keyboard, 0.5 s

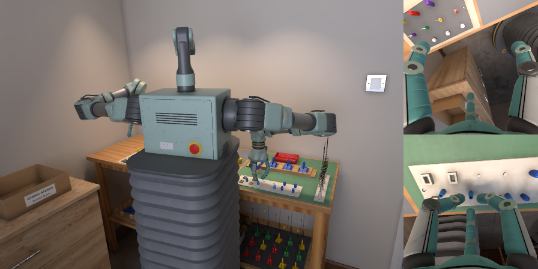R 244 598 1199, 0 100 -1, 46 0 -89, 26, tips 0 -21 146, 18 11 147, -18 10 146. L -337 408 1425, 0 100 0, 93 0 -37, 142, tips 0 82 147, 71 -41 147, -71 -41 147. Base. Camera 1446, -1 30 96, 100 5 0

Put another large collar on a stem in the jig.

R> d3 f15 w2
